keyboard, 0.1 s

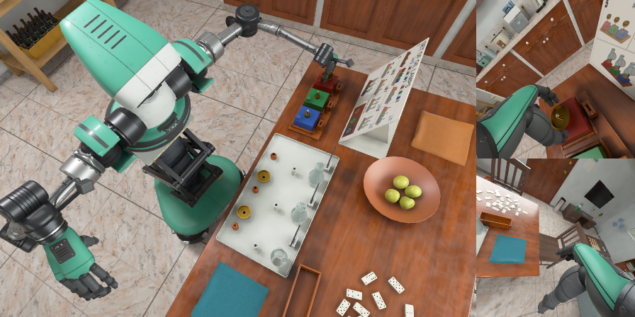R -378 657 97, 0 100 0, 53 0 -85, 96, tips 15 -12 123, 21 106 124, 4 106 125, -13 107 122, -28 104 102. L 302 993 936, 1 100 0, -46 0 -89, 58, tips 15 -10 124, 24 -83 125, 6 -83 125, -10 -41 66, -22 -39 59. Base. Camera 1092, -9 88 47, 99 10 0

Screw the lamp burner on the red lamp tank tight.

L> q10
